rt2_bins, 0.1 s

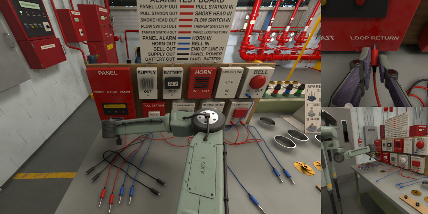R 767 358 69, 76 21 -61, 26 -96 -1, 13. Base. Camera 243 21 567, 82 20 -53, 24 -97 0

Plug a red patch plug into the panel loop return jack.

0 132 129 128 128 128 128 255 128 128 128
